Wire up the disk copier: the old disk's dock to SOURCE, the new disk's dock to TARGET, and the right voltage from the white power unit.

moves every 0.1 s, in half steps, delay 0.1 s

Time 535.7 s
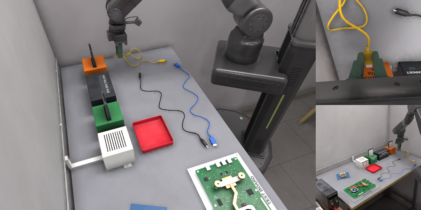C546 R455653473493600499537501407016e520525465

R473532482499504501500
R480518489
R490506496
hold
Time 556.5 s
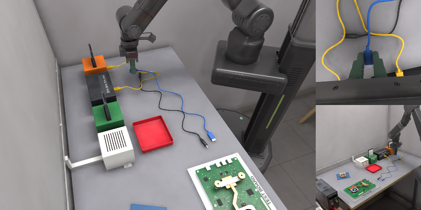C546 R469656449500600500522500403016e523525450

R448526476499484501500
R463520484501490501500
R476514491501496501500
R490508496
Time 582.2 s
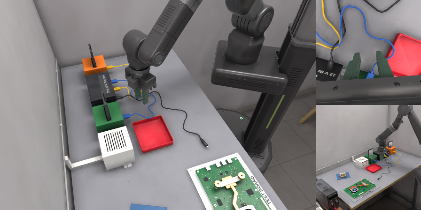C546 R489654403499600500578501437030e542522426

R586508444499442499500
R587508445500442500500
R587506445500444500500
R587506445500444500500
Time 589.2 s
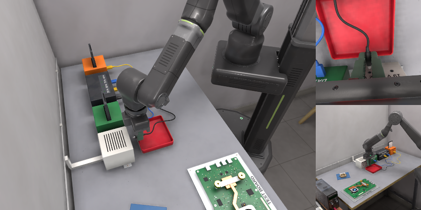C546 R484663370500600500534500406011e537538409

hold
R496500502
R489500500501502501500
R486500498
R484500496
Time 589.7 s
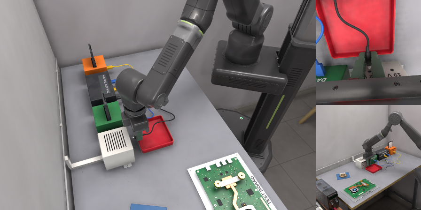C546 R482663370500600500533500406011e536539408

R484498496
R483498495499500501500
R480496495499500504500
R479496494
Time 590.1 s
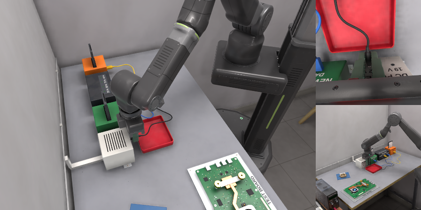C546 R479663369500600500533500406011e535541408

R479496494497500506500
R473496491
R473496491
hold
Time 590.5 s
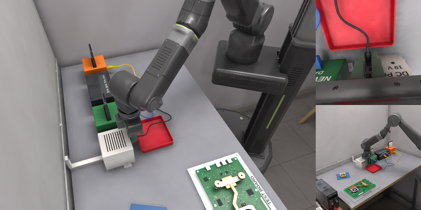C546 R479663369500600501533501406011e534542407

hold
R481496494
R491496497496500504500
R499496501497500503500
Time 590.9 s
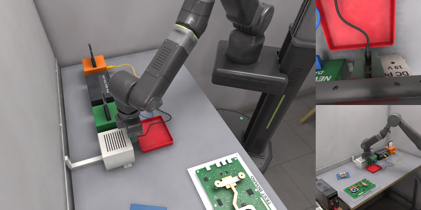C546 R479663369501600501533501406011e534542408

R504498504499500501500
R506498505
hold
hold
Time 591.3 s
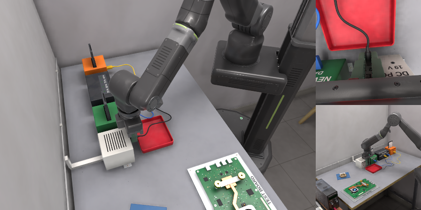C546 R479663369500600500533500406011e535541408

hold
R500498503
R494498500500500500514
hold
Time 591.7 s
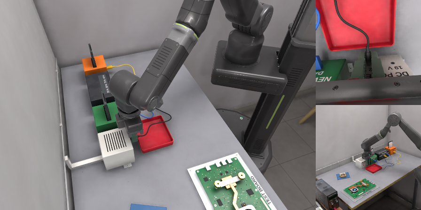C546 R479663369500600500533500406011e535541408

hold
R499498501
R501496501
R506486503
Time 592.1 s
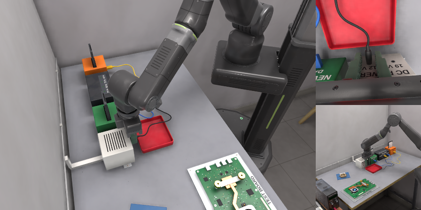C546 R478663369500600500533500406025e534541408

R514472505500500500535
R529448510
R541430514
R559424522
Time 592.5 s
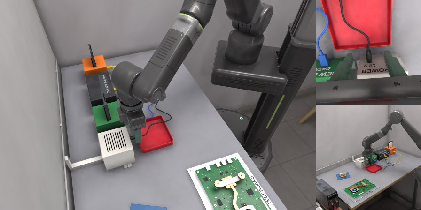C546 R484653371500600500533500406060e540533412

R573428527
R576436527
R570446525
R550462520
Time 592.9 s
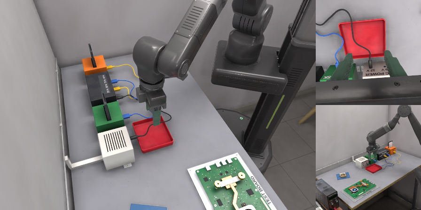C546 R499639376499600500533500406060e553519421

R530476512
R513488507
hold
hold
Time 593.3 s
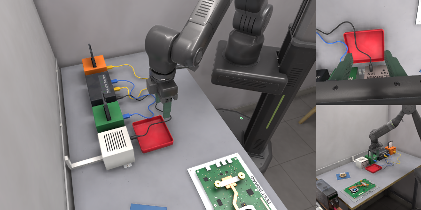C546 R503635377500600500533500406060e556516424

hold
hold
hold
hold
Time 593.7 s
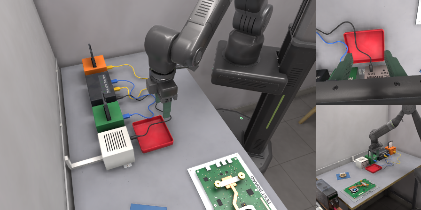C546 R503635377500600500533500406060e556516424

hold
hold
hold
hold
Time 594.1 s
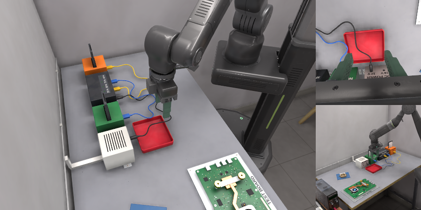C546 R503635377500600500533500406060e556516424

done
